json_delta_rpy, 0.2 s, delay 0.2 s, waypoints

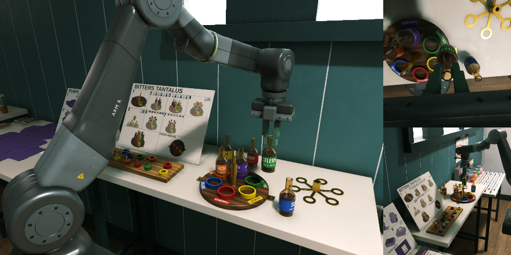R 582 -284 181, 0 -1 -100, 0 -100 1, 17. Base. Camera -147 -441 494, 81 47 -35, 49 -87 -2

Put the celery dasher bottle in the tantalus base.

{"arm": {"position": {"x": 6.2, "y": 38.7, "z": -13.8}, "rotation": {"roll": 0.3, "pitch": 0.3, "yaw": 0.0}, "grip": 0.00}, "base": {"forward": -0.2, "left": 0.1, "turn_left": 0.0}}
